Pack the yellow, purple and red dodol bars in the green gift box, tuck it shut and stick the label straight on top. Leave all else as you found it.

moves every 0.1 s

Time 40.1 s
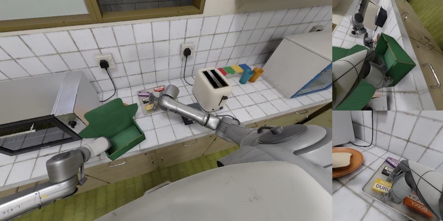C553 R472666386466593484457500590021t514523634i516575635m507547571r489544562e571625317 L417658310468587538423500436000t517462634i518442635m507451567r488453560e351587221 E477553

R508467487500497500500m500501500r500501500 Lt500476491
R511466476500495500500i501494499m500501502r500501501 Lt500476491
R514467465500494500500t500507499i501493499 Lt500476491
R515469457500493500500t500509499i501491499m499500500 Lt500476490
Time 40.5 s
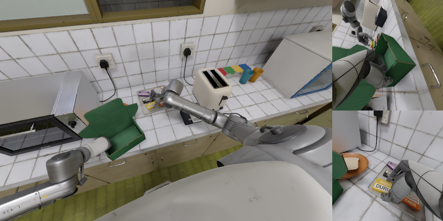C553 R477652377467593483452499588022t514523634i516576635m507548571r489546562e579623317 L417658310468587538423500436000t516462634i518442635m507451567r488453560e351587221 E477553

R508474453499492500500t500510498i501490498m500500498r499500499 Lt500476490
R498480453499493500500t501511498i502489498r499501498 Lt499476490
R484488454499494500500t501512498i502488497m500500498 Lt499476490
R471494454499495500500t501512498 Lt499476491
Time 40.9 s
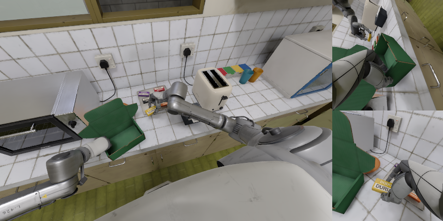C553 R476643359469593480445499583022t514524634i517575636m507548569r489546561e584624313 L416658310468587538423500436000t517462634i518442635m507451567r488453560e351587221 E477553

R464498454499496500500t501512498e472514496 Lt499476491
R461500455500496500500t501513498 Lt499476491
R460501458t501513498 Lt499476491
R458502460499498501500t501513498 Lt499476490
